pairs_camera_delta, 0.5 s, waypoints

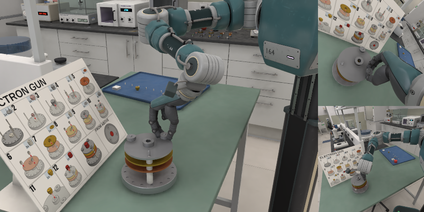R 13 74 818, 1 92 39, -78 -24 58, 16, tips 15 29 124, 23 59 125, 6 60 125, -10 43 56, -22 42 51. Base. Camera 523, -1 -91 -41

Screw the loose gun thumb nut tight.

position x=+6 y=+0 z=-1 rotation rx=+1.1 ry=-2.8 rz=-1.9 grip=+6 thumb thumb_x=+1 thumb_y=-3 thumb_z=+0 index index_x=+0 index_y=+4 index_z=+0 middle middle_x=+0 middle_y=+4 middle_z=+0 ring ring_x=+0 ring_y=+0 ring_z=+0 little little_x=+0 little_y=+0 little_z=+0 | base forward=+0 left=+0 turn_left=+0.0
